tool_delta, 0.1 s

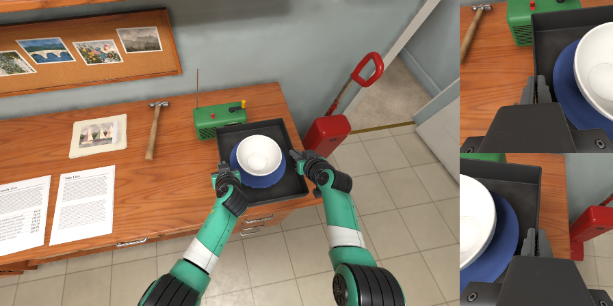R 225 681 348, -13 70 70, 98 -1 18, 4. L -27 680 301, -13 71 70, 98 0 19, 4. Base. Head 0 63. Camera 1693, 0 89 45, 100 0 0

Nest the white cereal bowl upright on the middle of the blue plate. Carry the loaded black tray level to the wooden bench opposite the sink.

R486501515499501500496 L486501515500500500496 B500500500 E501500
